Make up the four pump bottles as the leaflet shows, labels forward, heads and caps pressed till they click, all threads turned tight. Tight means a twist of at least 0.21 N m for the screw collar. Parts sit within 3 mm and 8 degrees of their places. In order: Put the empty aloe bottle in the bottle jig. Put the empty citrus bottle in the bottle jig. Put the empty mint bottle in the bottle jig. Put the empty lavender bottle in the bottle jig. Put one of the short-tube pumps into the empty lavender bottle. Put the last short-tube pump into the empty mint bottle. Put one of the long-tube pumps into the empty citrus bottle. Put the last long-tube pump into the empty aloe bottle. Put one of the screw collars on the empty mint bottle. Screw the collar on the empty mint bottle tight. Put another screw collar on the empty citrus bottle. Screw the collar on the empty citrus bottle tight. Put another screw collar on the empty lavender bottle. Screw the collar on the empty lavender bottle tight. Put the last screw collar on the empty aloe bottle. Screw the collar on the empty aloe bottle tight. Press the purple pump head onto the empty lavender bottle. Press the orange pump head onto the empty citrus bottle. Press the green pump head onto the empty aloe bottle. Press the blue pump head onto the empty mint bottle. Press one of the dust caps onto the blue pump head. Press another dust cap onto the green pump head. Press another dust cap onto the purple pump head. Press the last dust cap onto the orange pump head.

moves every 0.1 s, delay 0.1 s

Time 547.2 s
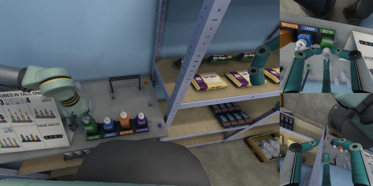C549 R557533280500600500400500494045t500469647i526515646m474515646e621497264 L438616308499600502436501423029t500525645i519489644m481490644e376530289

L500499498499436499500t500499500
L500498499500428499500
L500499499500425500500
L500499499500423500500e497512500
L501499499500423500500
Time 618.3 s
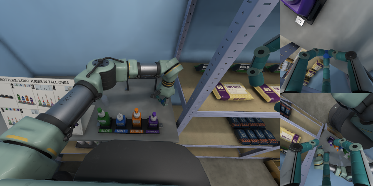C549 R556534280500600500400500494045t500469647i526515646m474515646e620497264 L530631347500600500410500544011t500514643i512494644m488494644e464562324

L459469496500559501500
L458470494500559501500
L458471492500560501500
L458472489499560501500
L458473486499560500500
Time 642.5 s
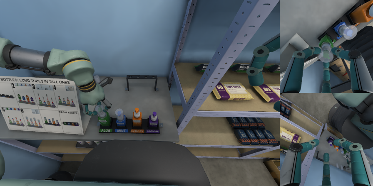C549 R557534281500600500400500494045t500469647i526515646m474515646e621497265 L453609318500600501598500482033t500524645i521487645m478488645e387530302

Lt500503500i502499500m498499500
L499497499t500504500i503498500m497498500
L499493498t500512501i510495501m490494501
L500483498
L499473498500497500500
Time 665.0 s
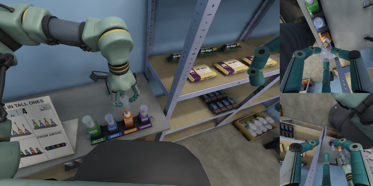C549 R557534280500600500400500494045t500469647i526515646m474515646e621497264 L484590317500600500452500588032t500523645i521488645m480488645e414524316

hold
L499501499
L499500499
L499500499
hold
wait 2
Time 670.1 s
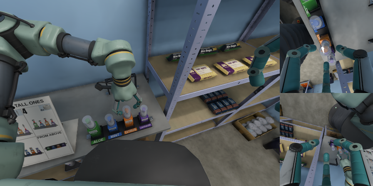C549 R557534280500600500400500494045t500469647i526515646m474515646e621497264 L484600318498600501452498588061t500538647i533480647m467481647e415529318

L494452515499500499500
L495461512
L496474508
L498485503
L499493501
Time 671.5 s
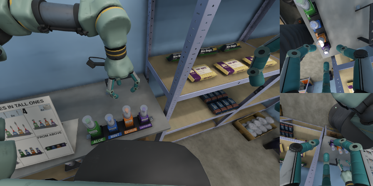C549 R557534280500600500400500494045t500469647i526515646m474515646e621497264 L482582325500600500452500588062t500539647i533480647m466481647e413518313

done
